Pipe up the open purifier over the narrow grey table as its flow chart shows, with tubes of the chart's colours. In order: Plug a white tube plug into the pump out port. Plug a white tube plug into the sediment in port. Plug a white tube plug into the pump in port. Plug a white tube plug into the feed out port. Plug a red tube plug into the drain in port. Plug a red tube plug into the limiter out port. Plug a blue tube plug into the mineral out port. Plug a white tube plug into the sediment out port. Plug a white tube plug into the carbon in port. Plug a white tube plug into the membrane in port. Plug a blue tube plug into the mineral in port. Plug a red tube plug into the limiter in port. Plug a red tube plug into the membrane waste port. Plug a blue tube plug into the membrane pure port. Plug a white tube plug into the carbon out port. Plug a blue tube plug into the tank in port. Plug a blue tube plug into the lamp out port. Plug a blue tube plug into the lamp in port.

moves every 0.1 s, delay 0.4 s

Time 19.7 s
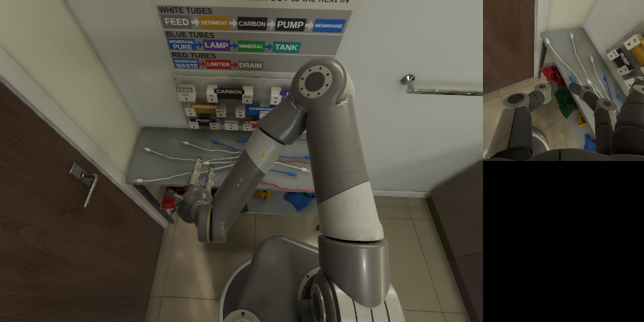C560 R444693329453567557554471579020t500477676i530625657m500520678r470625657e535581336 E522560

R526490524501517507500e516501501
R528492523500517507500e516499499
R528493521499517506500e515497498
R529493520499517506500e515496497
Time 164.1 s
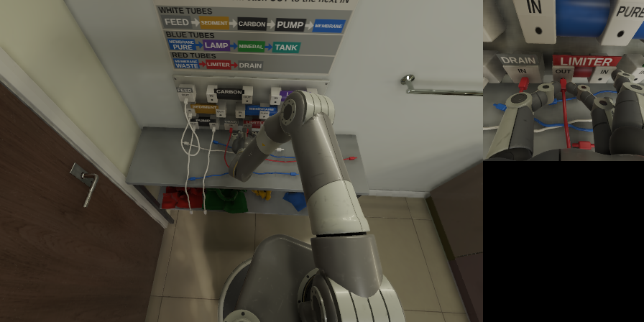C560 R502724418510541591599500489007t500484674i530596676m500514677r470594676e533605342 E522560

R501499510
R500497509500500500500
R500495507
R500495507
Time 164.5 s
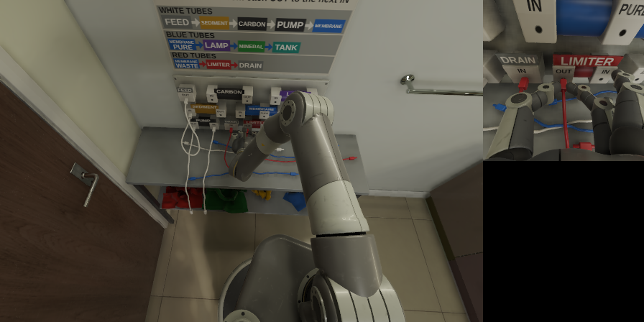C560 R502725419510541591599500489007t500484674i530596676m500514677r470594676e532606343 E522560

R500496508
R500497507
R500498504
R500499500
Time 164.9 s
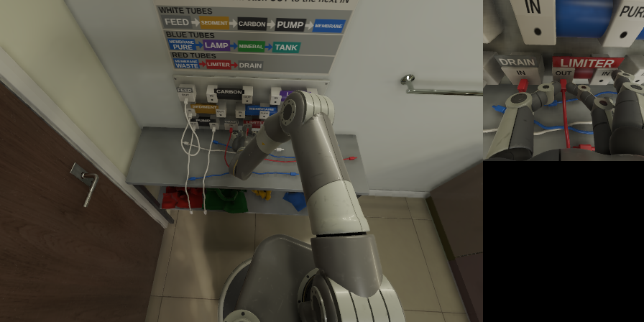C560 R502724420510542590599500489007t500484674i530596676m500514677r470594676e533605342 E522560

hold
hold
R500499499
R499499498
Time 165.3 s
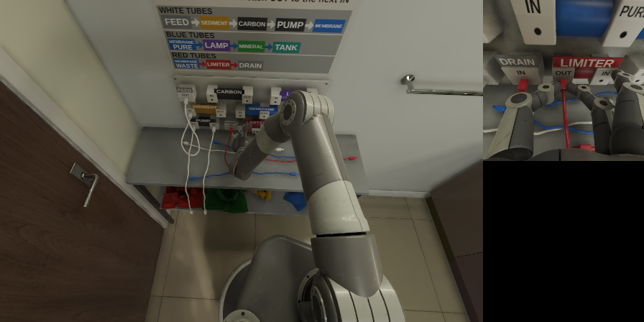C560 R502724419510541591599500489007t500484674i530596676m500514677r470594676e533605342 E522560

R499499497
hold
hold
Rt500511496m500482493
Rt500500499m500499500
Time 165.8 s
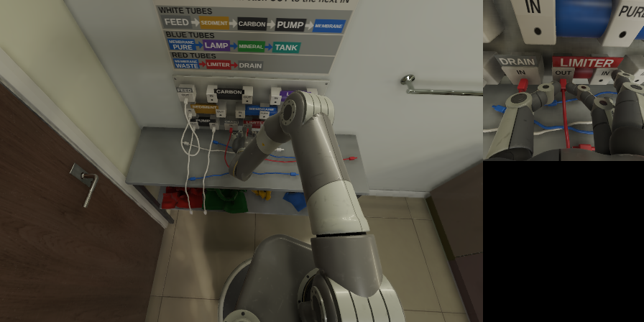C560 R502724419510541591599500489007t500483674i530596676m500514677r470594676e533606342 E522560

Rt500498500m500501500
Rt500497500m500502499
Rt500497500m500502499
R500500499t500498500
Rt500500499
Rt500501500
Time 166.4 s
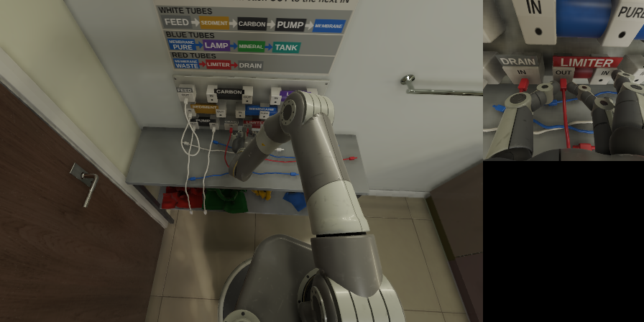C560 R502724419510541591599500489012t500481675i530596676m500516678r470594676e533606342 E522560

R501500500
hold
Ri500504498m500501500r500504498
Rt500498500i500516491m500502500r500515492
Rt500498501i500517490r500520489
R500498497t500497501i500516490r500520488
R500494492499500500500i500514489r500516489
R499487484497500500500i500512491r500511491
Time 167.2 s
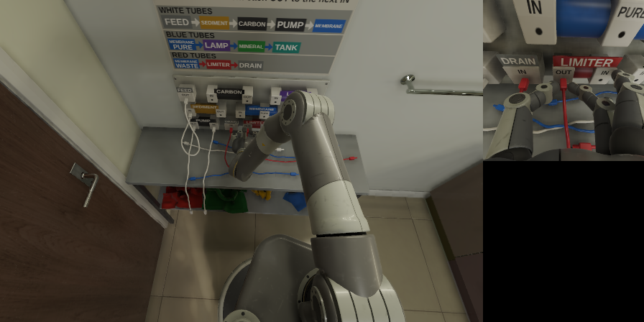C560 R502724418510541591599500489014t500480675i530596676m500518678r470595676e533605342 E522560

R499479477496500500500i500509493
R500476472493501501500m500501500
R503476470488502501500
R509482475485503500500r500503497
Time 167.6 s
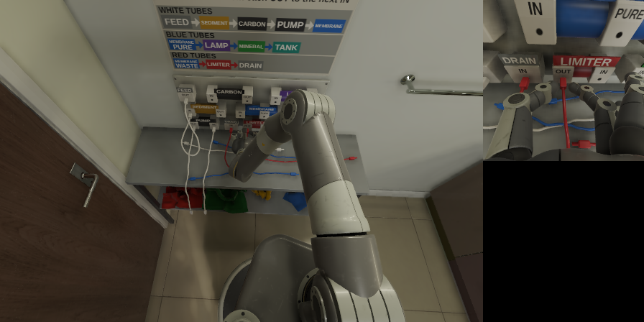C560 R502723417510541591599500489018t500478676i530615665m500520678r470618663e533604342 E522560

R515494483483504499500r500503497
R524505489483506498500r500503497
R537511491485509496500r500503497
R545516493489508495500r500503497
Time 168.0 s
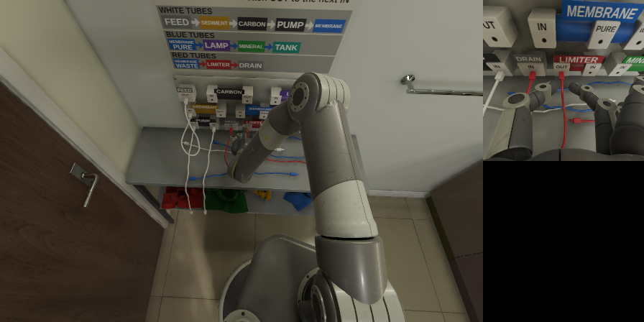C560 R502713405510552585599500488019t500478676i530624657m500520678r470619662e535588339 E522560

R547520496491506496500e517505502
R548524500492503497500e523511504
R546527504493500498500e526515505
R540527504493498499500i500500499r500506495e525515504
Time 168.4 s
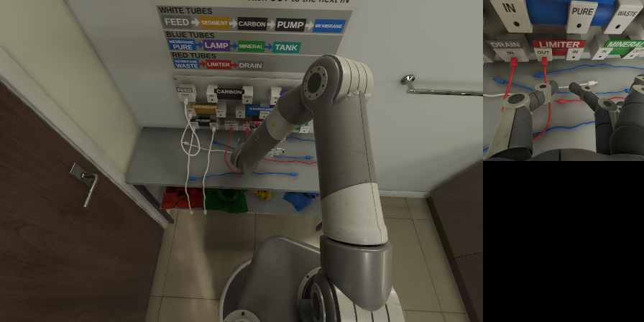C560 R513714398519569569598493480020t500478676i530624657m500521678r470617663e539577335 E522560

R530522504495497500500
R520515503496497500500i500501499
R512509502r500505496
R505505501499499500500r500505496
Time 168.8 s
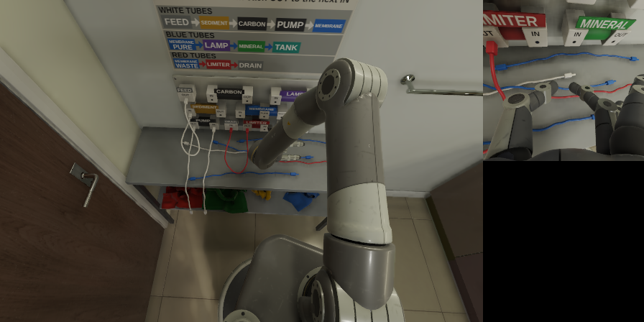C560 R534725398526576559596486476020t500478676i530624657m500521678r470615665e549582336 E522560

R502502500r500505496
R501500500r500504496
R501499500r500503497
hold
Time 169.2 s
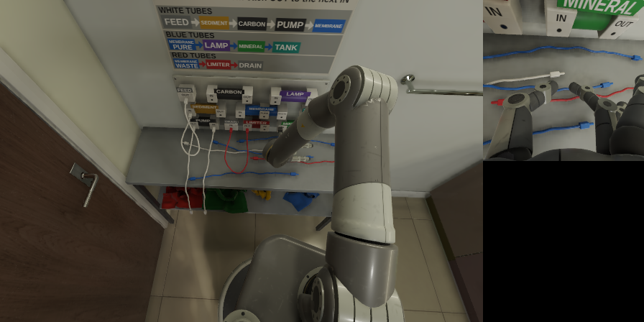C560 R543733399524580556597484481020t500478676i530625656m500521678r470619662e555586337 E522560

hold
hold
R501502510
R502505521
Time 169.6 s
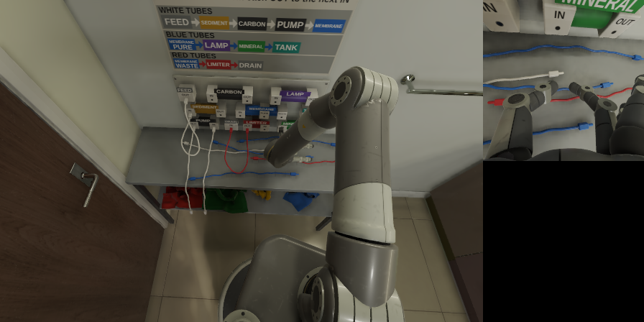C560 R544733399524580555597484482020t500478676i530625657m500521678r470623658e556586337 E522560

R503513531
R503519535
R502518524
R500513508
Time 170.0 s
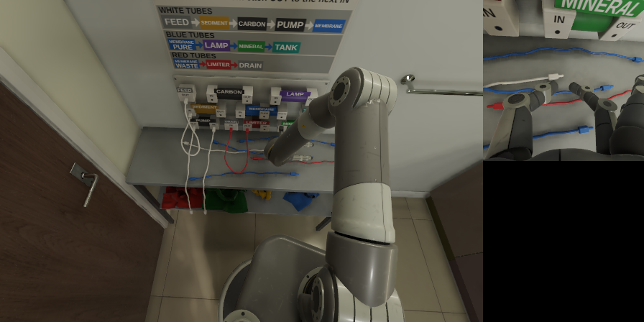C560 R544734403524580555597484481020t500478676i530625657m500521678r470625657e555587338 E522560

R499506498
R499502493
R500500487
R500500482
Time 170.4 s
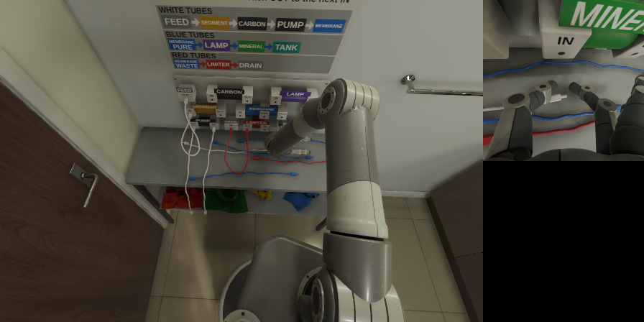C560 R546741414524580555597484481020t500478676i530625657m500521678r470625657e553596340 E522560

R500500484
R500498489
R500490495
R500482500e503485496
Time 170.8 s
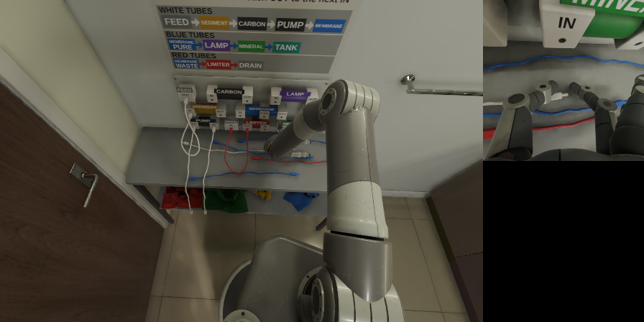C560 R545742410524580555597484481020t500478676i530625657m500521678r470625657e553597340 E522560

R500486502
R500495501
hold
hold
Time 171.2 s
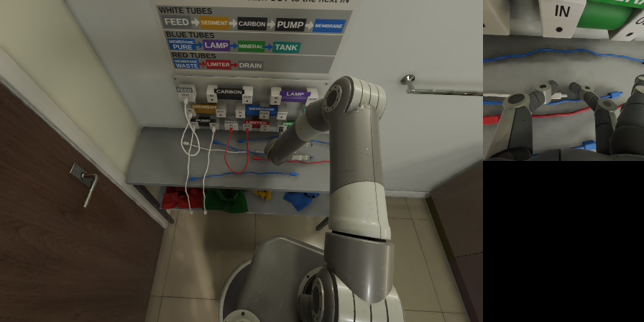C560 R545739406524580556597484481020t500478676i530625657m500521678r470625657e555594339 E522560

R503498499499503502500
R506496500499507503500
R510493500499511504500
R513491499498515505500
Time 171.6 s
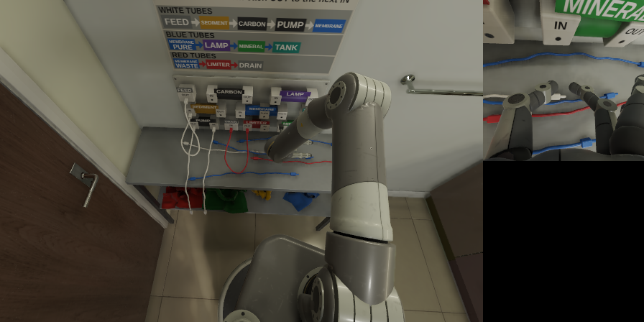C560 R545737406524580555597484481020t500478676i530625657m500521678r470625657e555591339 E522560

R515491498497517505500
R514492497497516505500
R513492497497516506500
R513492496497517506500
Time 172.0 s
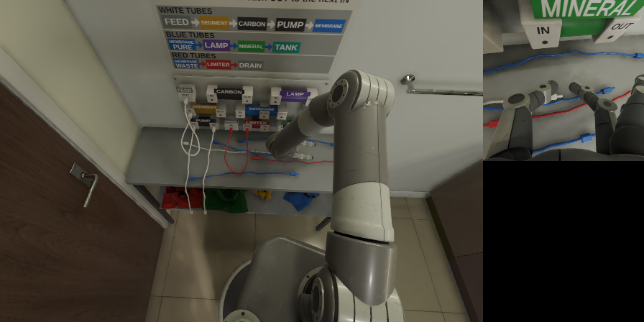C560 R549735406526582551594489469020t500478676i530625657m500521678r470625657e556589338 E522560

R512493494497516506500
R511493494497516505500
R509494492496516506500
R507496490495515506500
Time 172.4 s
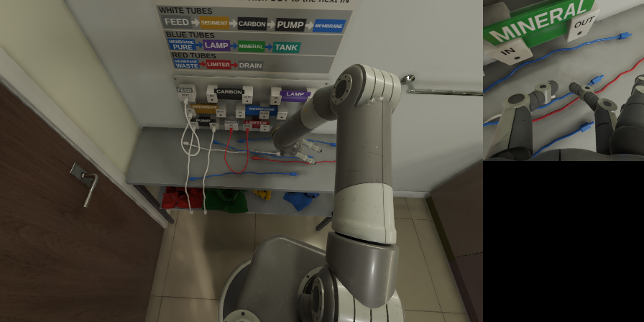C560 R554731405530586541586494449020t500478676i530625657m500521678r470625657e556584337 E522560

R507497488494515507500
R506498487493515507500
R506500487493514507500
R504502488494514508500
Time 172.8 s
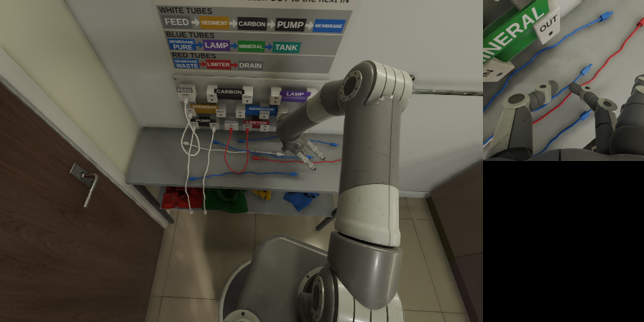C560 R559728401531591528569499427020t500478676i530625657m500521678r470625657e558581335 E522560

R505503490494514509500
R508504493495515509500
R512505499496515509500
R513507503497514509500
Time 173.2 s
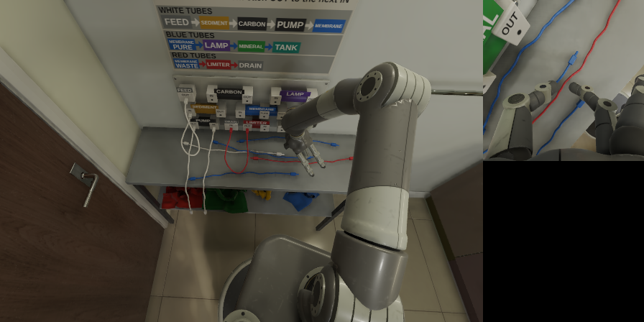C560 R561728395525596513551498414020t500478676i530625657m500521678r470625657e566581333 E522560

R515509506499515509500
R516510509500515508500
R515509511500512506500
R513508510500509505500
